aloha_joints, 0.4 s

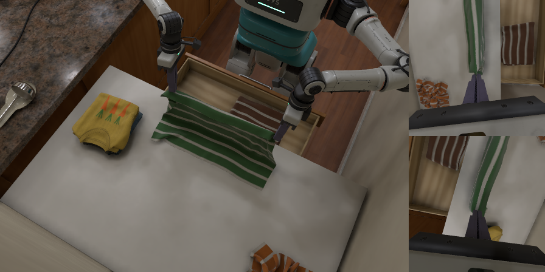R joints 99 48 -87 105 -92 84 -44, 512 -189 1010, 26 10 -96, 95 18 27, 2. L joints 103 52 -91 106 -89 84 -31, 508 220 1021, 26 -9 -96, -96 -10 -25, 2. Torso joints 361. Base. Camera 1093 274 2121, -38 -22 -90, -49 87 0
[1.793, 0.903, -1.584, 1.842, -1.553, 1.467, -0.539, 0.02, 1.719, 0.831, -1.527, 1.829, -1.598, 1.466, -0.759, 0.01, 0.361, 0.000, 0.000, 0.000]

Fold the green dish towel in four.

[1.769, 0.956, -1.644, 1.958, -1.546, 1.436, -0.477, 0.00, 1.678, 0.886, -1.572, 1.942, -1.593, 1.437, -0.698, 0.00, 0.362, 0.000, 0.000, 0.000]
